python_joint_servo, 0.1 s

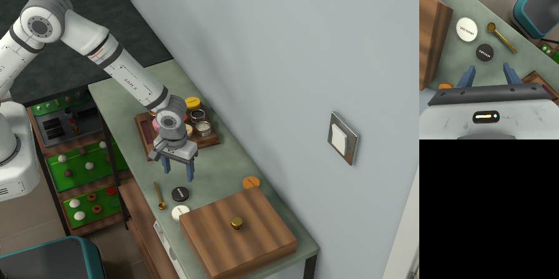R joints 27 39 103 0 38 -70, 544 -244 71, 1 0 -100, -68 73 0, 64. Torso joints 544. Base. Camera 319 -1281 1186, 22 70 -68, 94 -33 -4
arm.servo_j([0.468, 0.681, 1.791, 0.006, 0.664, -1.219])
arm.gripper.move(0.064)
torso.move(0.544)
base.move(0.000, 0.000, 0.000)

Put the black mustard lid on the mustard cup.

arm.servo_j([0.503, 0.720, 1.779, -0.002, 0.635, -1.248])
